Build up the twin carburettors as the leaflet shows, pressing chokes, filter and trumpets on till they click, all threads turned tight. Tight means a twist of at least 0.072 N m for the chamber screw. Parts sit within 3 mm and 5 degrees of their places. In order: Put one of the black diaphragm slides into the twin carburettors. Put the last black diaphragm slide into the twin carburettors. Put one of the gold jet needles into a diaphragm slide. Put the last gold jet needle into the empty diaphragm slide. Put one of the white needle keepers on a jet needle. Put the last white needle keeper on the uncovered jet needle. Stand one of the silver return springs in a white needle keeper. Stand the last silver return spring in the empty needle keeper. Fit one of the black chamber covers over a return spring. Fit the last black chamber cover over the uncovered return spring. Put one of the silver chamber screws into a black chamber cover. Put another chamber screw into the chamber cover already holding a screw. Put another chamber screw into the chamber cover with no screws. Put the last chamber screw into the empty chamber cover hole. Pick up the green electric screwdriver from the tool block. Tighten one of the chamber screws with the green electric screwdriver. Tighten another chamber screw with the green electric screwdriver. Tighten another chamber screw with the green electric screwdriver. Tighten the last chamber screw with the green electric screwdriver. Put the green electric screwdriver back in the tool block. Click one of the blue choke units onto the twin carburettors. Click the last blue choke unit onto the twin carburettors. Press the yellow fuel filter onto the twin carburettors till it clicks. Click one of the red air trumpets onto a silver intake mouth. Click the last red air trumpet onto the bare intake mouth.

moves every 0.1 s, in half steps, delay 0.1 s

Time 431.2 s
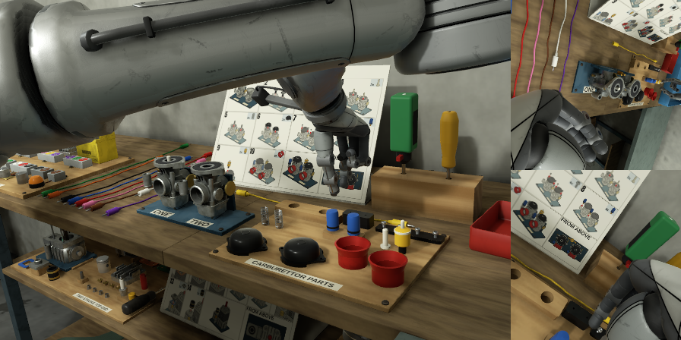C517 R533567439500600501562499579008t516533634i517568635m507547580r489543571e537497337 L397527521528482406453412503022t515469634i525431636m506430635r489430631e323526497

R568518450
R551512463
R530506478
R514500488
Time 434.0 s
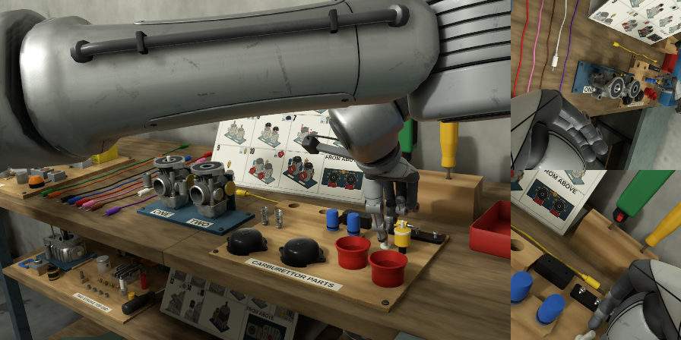C517 R547584431500600500562500579003t516536634i517564636m507547580r489543571e537504328 L398527521528482406453412503022t515469634i525431636m506430635r489430631e323526497

Ri500495500
Rt501503500i501495500
Rt501504500i501496500
Rt500503499i501496498m500500499r500500499
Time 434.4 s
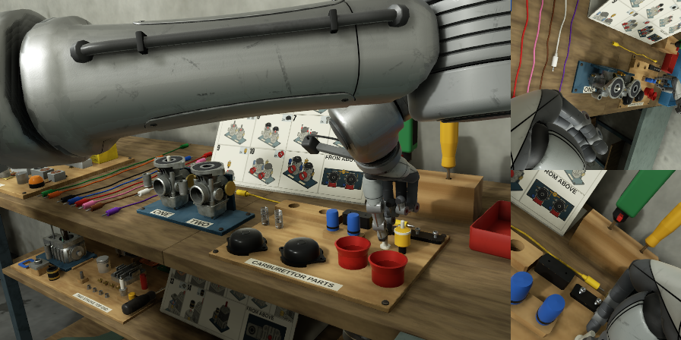C517 R547584431500600500562500579000t516538634i518560636m507547580r489543571e537504328 L397527521528482406453412503022t515469634i525431636m506430635r489430631e323526497

Rt500504499m500500497r500500497
Rt501506498i501494498m500500496
Rr500500497
Rm500500497r500501497
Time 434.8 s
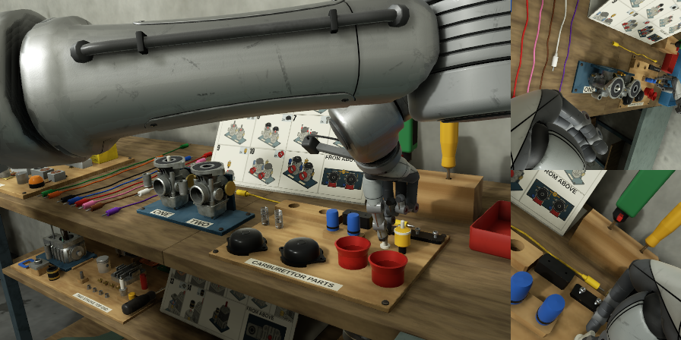C517 R547584431500600500562500579000t517539634i518560636m507547577r489543568e537504328 L398527521528482406453412503022t515469634i525431636m506430635r489430631e323526497

hold
hold
hold
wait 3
R500476498
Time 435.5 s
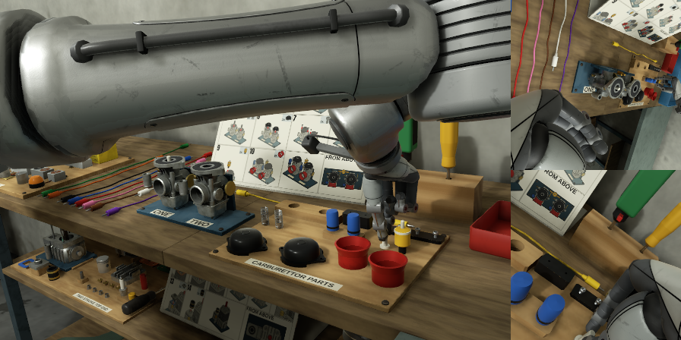C517 R547584431500600500562500579000t517539634i518560636m507547575r489544566e537504328 L397527521528482406453412503022t515469634i525431636m506430635r489430631e323526497

R498452499
R487428505e498466507
R473418515
R448432531
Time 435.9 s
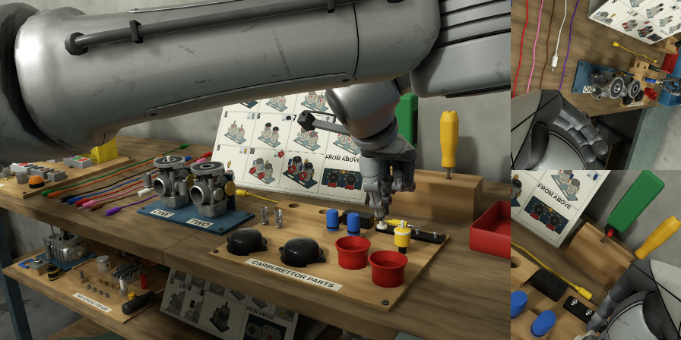C517 R545571432500600501562500579000t517539634i518560636m507547575r489544566e536497327 L398527521528482406453412503022t515469634i525431636m506430635r489430631e323526497

R425454545
R412470553
R409476555
R408478554498498499500
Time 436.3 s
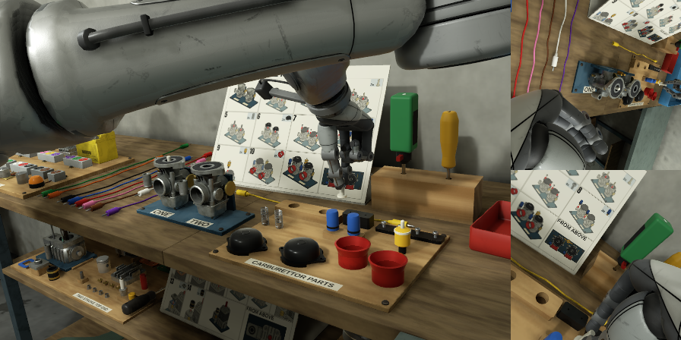C517 R529564442500600500562500579000t517539634i518560636m507547575r489544566e537496336 L398527521528482406453412503022t515469634i525431636m506430635r489430631e324526497

R408478554
R408478554
R409478555
R409480555e472488594
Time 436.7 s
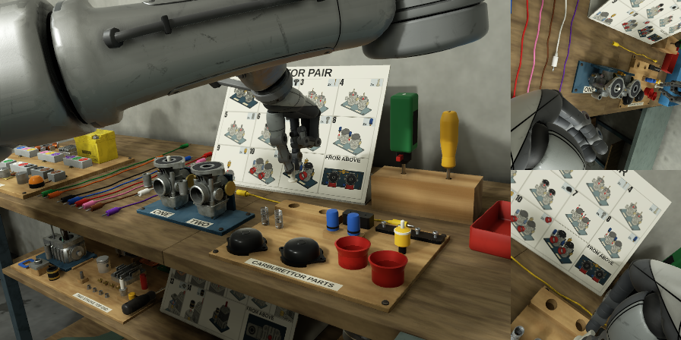C517 R507559456500600499561500579000t517539634i518560636m507547575r489544566e533495359 L397527521528482406453412503022t515469634i525431636m506430635r489430631e323526497

R408480554e467492593
R408482554e461498594
R408486554e455498593
R410492553
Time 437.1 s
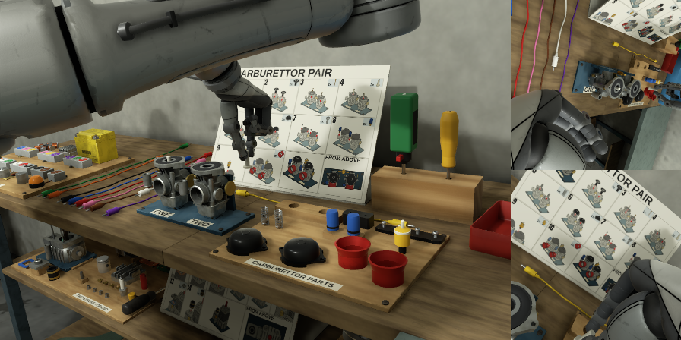C517 R488556468500600499561501579000t517539634i518560636m507547575r489544566e525493379 L397527521528482406453412503022t515469634i525431636m506430635r489430631e323526497

R413494550
R430500540
R451504527
R478504510
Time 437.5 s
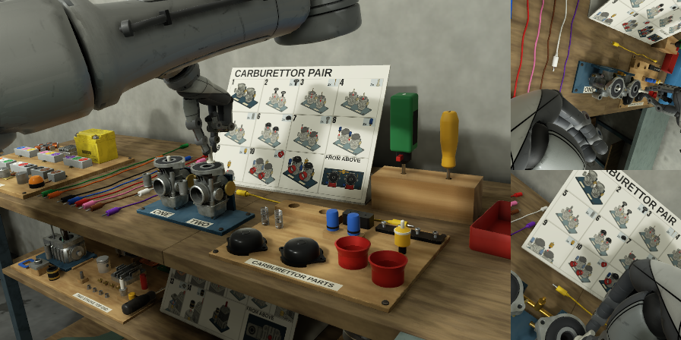C517 R473556478501600499561501579000t517539634i518560636m507547575r489544566e516493394 L397527521528482406453412503022t515469634i525431636m506430635r489430631e323526497

R494500499
hold
hold
hold
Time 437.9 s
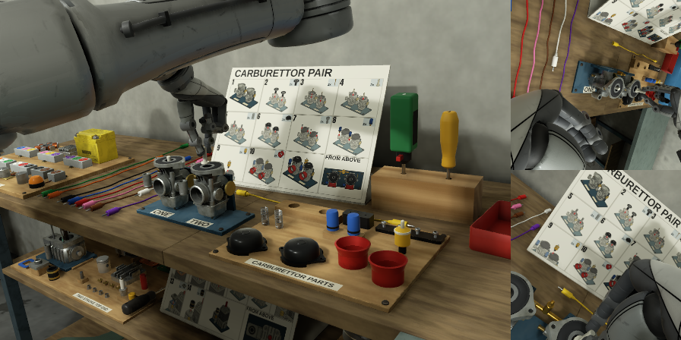C517 R472556478500600499561500579000t517539634i518560636m507547575r489544566e515493394 L397527521528482406453412503022t515469634i525431636m506430635r489430631e323526497

Rt502505499m500500499
hold
R503498495
hold
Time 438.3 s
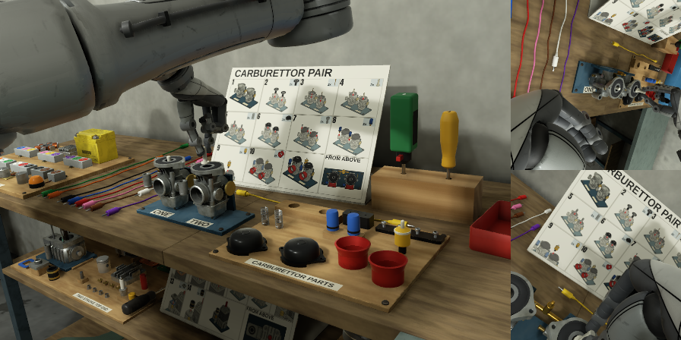C517 R472556478500600499561500579000t517539634i518560636m507547574r489544566e515493394 L397527521528482406453412503022t515469634i525431636m506430635r489430631e323526497

Rt502505499
Rt502505499
Rt502505499
R501504498504500499500t502505499
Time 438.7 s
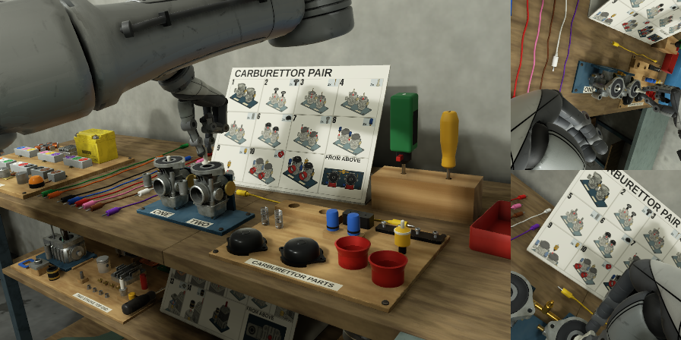C517 R472556478500600499561500579000t517539634i518560636m507547574r489544566e515493394 L397527521528482406453412503022t515469634i525431636m506430635r489430631e323526497

R501512498507500496500t502505499
R501518496507500496500t502505499
R499522496t502505498
R500520498t502505498
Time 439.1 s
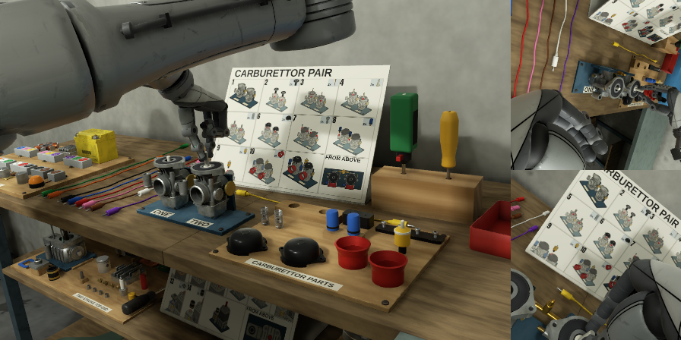C517 R472560478502600503561496579000t517539635i518560636m507547574r489544566e516495394 L397527521528482406453412503022t515469634i525431636m506430635r489430631e323526497

Rt502505498
Rt502505499
Rt502505499
R501498496t502505499
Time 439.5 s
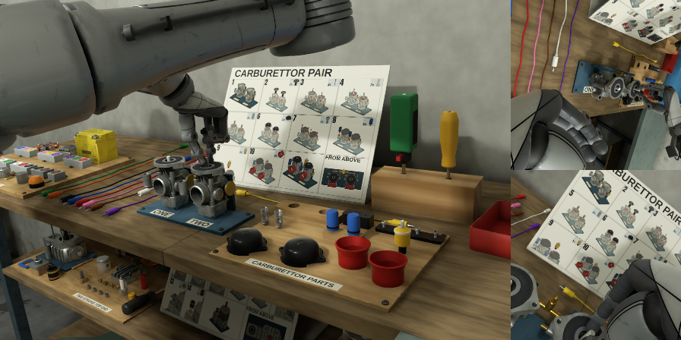C517 R472561478502600503561496579000t517539634i518560636m507547574r489544566e516496394 L397527521528482406453412503022t515469634i525431636m506430635r489430631e323526497

Rt502505499
Rt502504499i500496499
Rt501501500i500499500
R501500498t500499500i500501500
hold
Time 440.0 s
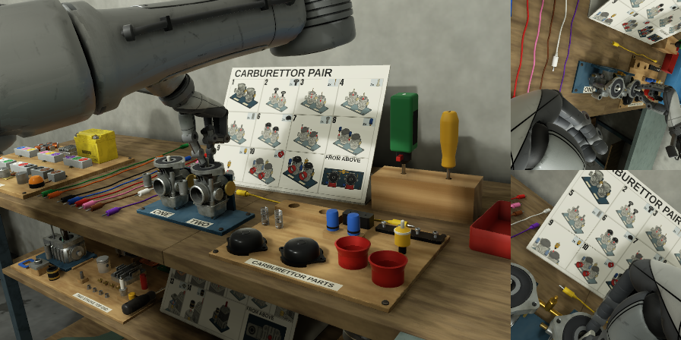C517 R472561478502600503561496579000t517539634i518561636m507547574r489544566e516496394 L397527521528482406453412503022t515469634i525431636m506430635r489430631e323526497

Rt500499500
Rt500499500i500501500
Rt500497500i500503500
Rt499494500i499507500m500500502r500500502
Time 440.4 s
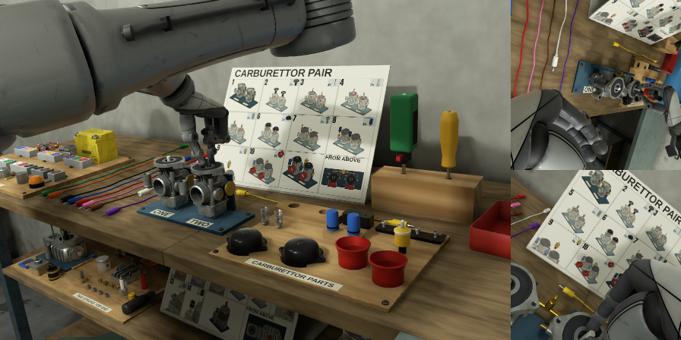C517 R472561478502600503561496579001t516537634i518561636m507547574r489544566e516496394 L397527521528482406453412503022t515469634i525431636m506430635r489430631e323526497

Rt499493499i499506499r500499503
Rt499494499m500500502r500499504
Ri499501500m500500502r500499503
R501496496t500498500i499503500m500500502r500500502
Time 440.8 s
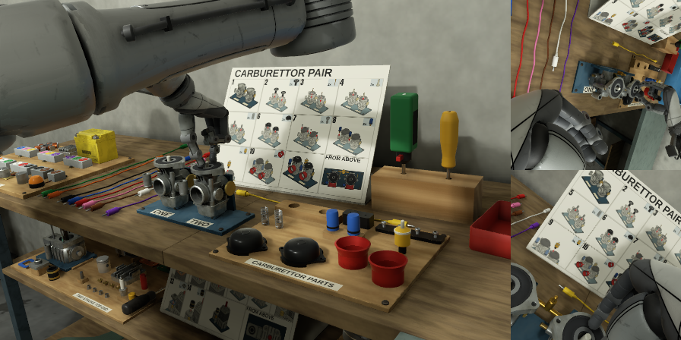C517 R472562478502600503561496579010t515530634i517567635m507547576r489543569e516496394 L397527521528482406453412503022t515469634i525431636m506430635r489430631e323526497

R506478492t500500501m500500502
R517460486t500501501m500500502r500500501
R544466471m500500502
R573484453498500500500
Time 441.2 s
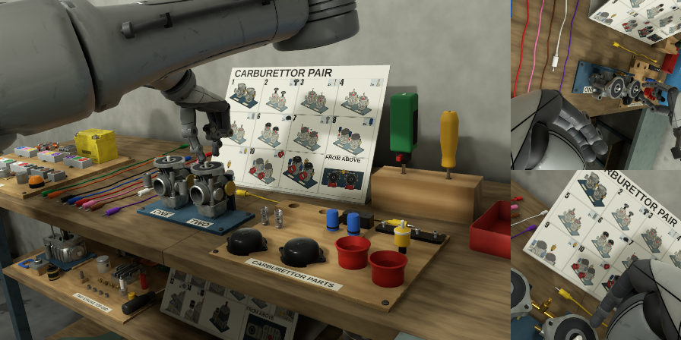C517 R475556477502600504561496579012t515530634i516569635m507547579r489543571e519493389 L397527521528482406453412503022t515469634i525431636m506430635r489430631e323526497

R589500445497500503500
R589514445
R571540456499500502500
R552560467496502501500
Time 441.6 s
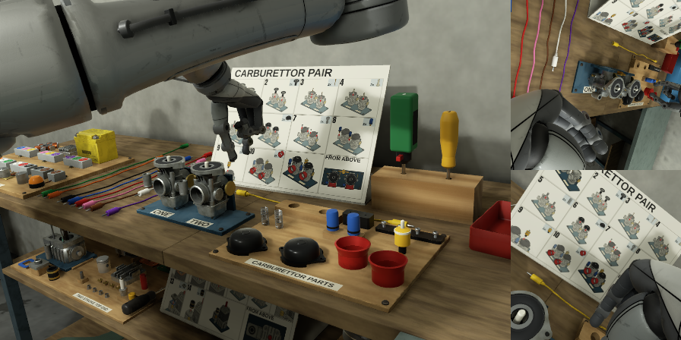C517 R493558466501600502561498579012t515531634i516570635m507547580r489543571e528494373 L398527521528482406453412503022t515469634i525431636m506430635r489430631e323526497

R530560480
R512546491498500500500
R503526497
hold
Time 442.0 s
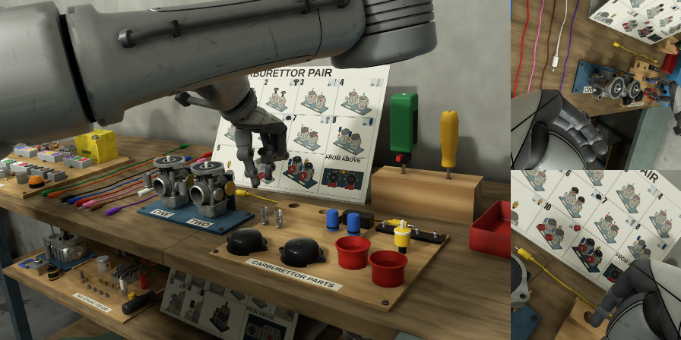C517 R499570462500600500561500579012t515531634i516570635m507547580r489543571e530500370 L397527521528482406453412503022t515469634i525431636m506430635r489430631e323526497

hold
hold
R501516496
R501536496
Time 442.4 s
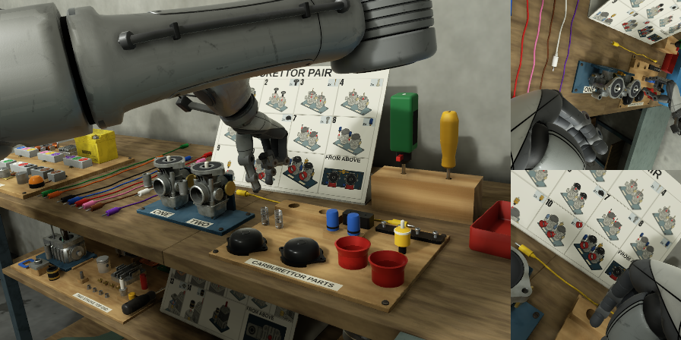C517 R499571462500600500561500579012t515531634i516570635m507547580r489543571e530500370 L397527521528482406453412503022t515469634i525431636m506430635r489430631e323526497

R501548496
R500548498500500502500
R500538498
R501528496
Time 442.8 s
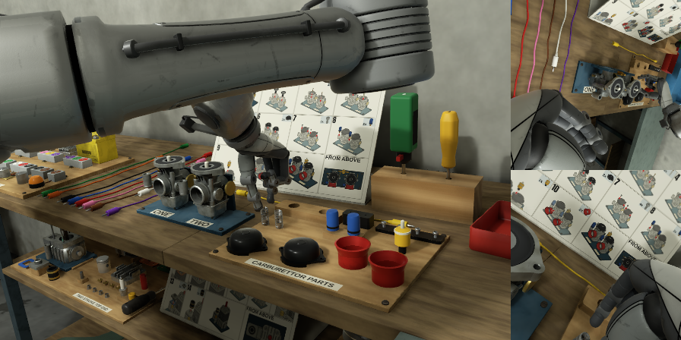C517 R499581462500600500561500579012t515531634i516570635m507547580r489543571e530506371 L397527521528482406453412503022t515469634i525431636m506430635r489430631e323526497

R499514496
hold
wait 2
Rt501504500i500497500
Rt501506500i500496500
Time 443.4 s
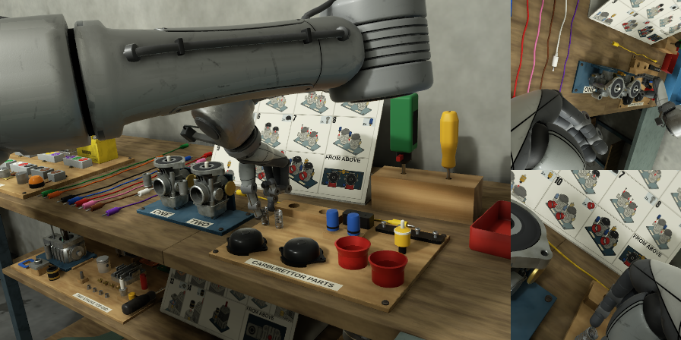C517 R499583462500600500561500579012t515531634i516570635m507547580r489543571e530507372 L397527521528482406453412503022t515469634i525431636m506430635r489430631e323526497

Ri500496500
Rt501505500i501495500
Rt501505500i501495500
Rt500501500i500499500
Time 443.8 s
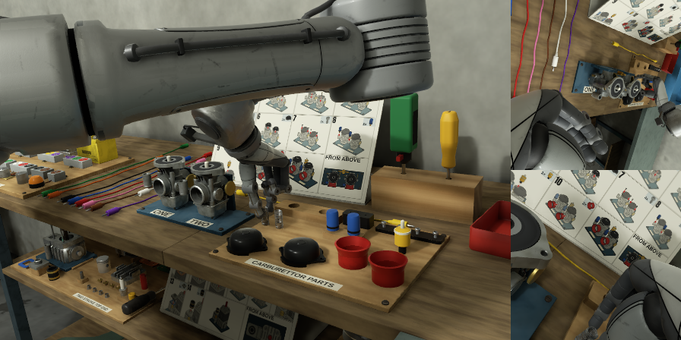C517 R499583462500600500561500579003t516537635i517565636m507547580r489543571e530507372 L397527521528482406453412503022t515469634i525431636m506430635r489430631e323526497

Rt500504498i500496498m500500499r500500499
Rt501506498i501495498m500500496r500500497
Rt501507498i501494498
Rm500500497r500500497
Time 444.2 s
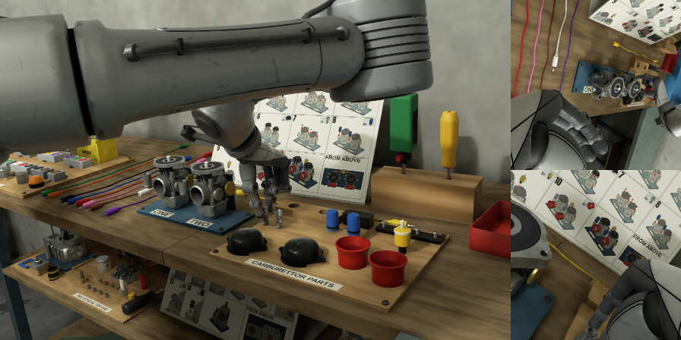C517 R499583462500600500561500579002t516537634i517564635m507547578r489543569e530507372 L397527521528482406453412503022t515469634i525431636m506430635r489430631e323526497

Rm500500497r500500497
Rm500500497r500500497
hold
R501490498m500500497r500501498
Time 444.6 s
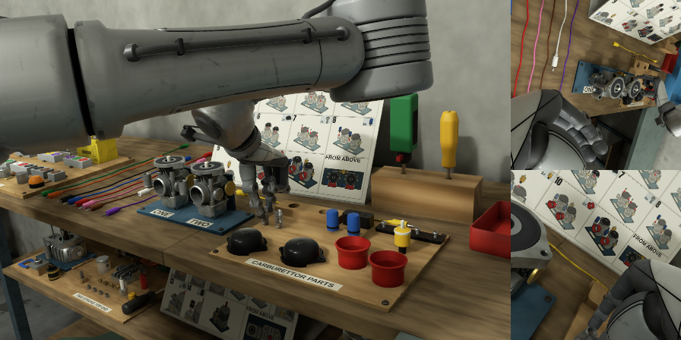C517 R499583462500600500561500579002t516538634i517564635m507548574r489543566e530507372 L397527521528482406453412503022t515469634i525431636m506430635r489430631e323526497

R501474498
R499452496
R499432496
R500418498
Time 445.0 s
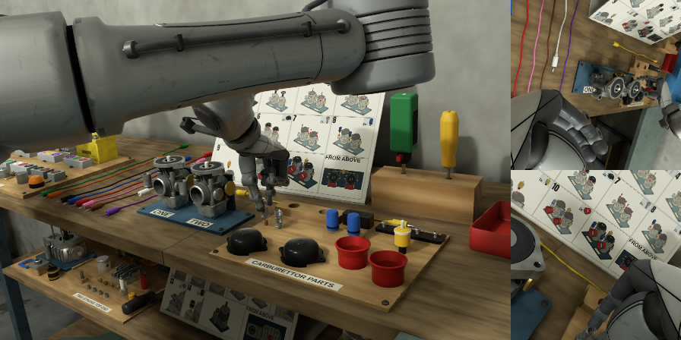C517 R498576462500600500561500579002t516538634i517564635m507548572r489544564e530502370 L397527521528482406453412503022t515469634i525431636m506430635r489430631e323526497

R496408501
R482412511
R459424525
R437444538
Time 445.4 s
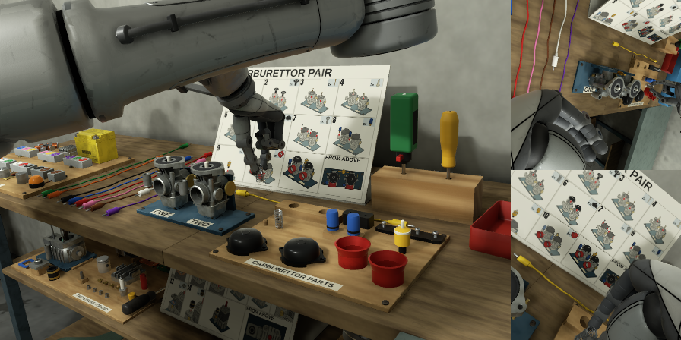C517 R496558464500600500561500579002t516538634i517564635m507548571r489544564e528493373 L397527521528482406453412503022t515469634i525431636m506430635r489430631e323526497

R423468548
R416484554
R415494556
R414498554502500500500
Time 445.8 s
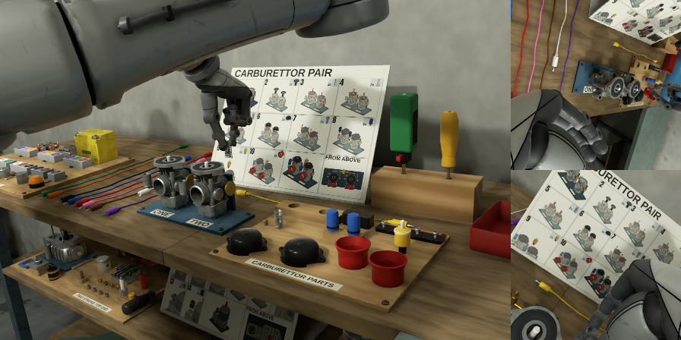C517 R479552475500600500561501579002t516538634i517564635m507548571r489544564e518490390 L397527521528482406453412503022t515469634i525431636m506430635r489430631e323526497

R414498554
R414498554
R416498554
R427500545
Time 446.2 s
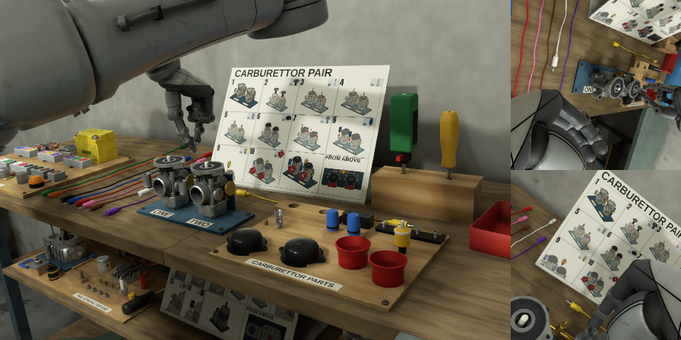C517 R463552487500600500562500579002t516538634i517564635m507548571r489544564e507490403 L397527521528482406453412503022t515469634i525431636m506430635r489430631e323526497

R446504532502500500500
R467504518
hold
R500498498
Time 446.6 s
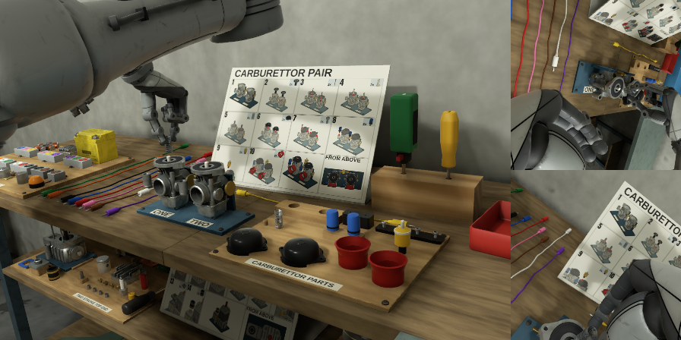C517 R450553495500600500562500579002t516538634i517564635m507548571r489544564e496491412 L397527521528482406453412503022t515469634i525431636m506430635r489430631e323526497

hold
hold
R499518496
R501536496502500501500
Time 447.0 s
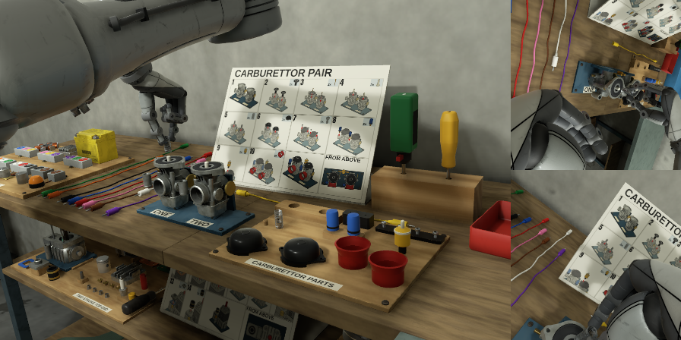C517 R450553495500600500562500579002t516538634i517564635m507548571r489544564e496492412 L397527521528482406453412503022t515469634i525431636m506430635r489430631e323526497

R501538496
R501530496
R499516496
hold
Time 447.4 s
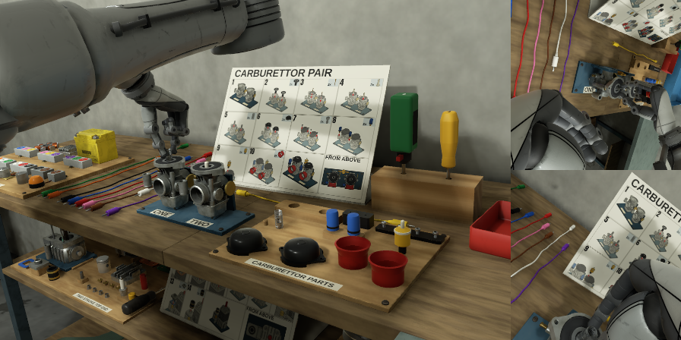C517 R451561495500600501562499579002t516538634i517564635m507548571r489544564e496496413 L397527521528482406453412503022t515469634i525431636m506430635r489430631e323526497

hold
hold
R501500498t501505499i501496499r500501499
R501502498t500502500i500499500r500501500
Rt500499500i500501500r500499500
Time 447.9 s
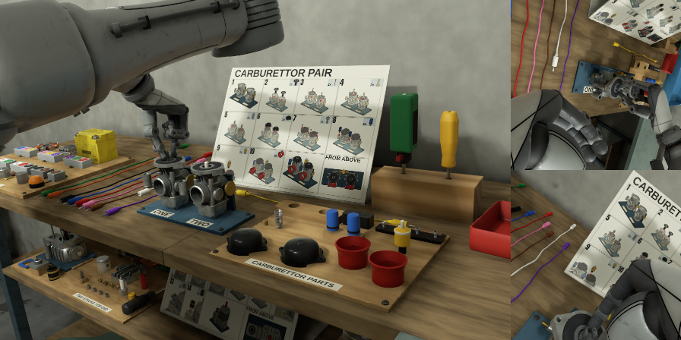C517 R451561495500600501562499579002t516538634i517565635m507548571r489545564e496496413 L397527521528482406453412503022t515469634i525431636m506430635r489430631e323526497

Rr500499501
Rt500499500i500501500
Rt500499500
Rt499497500i499503500
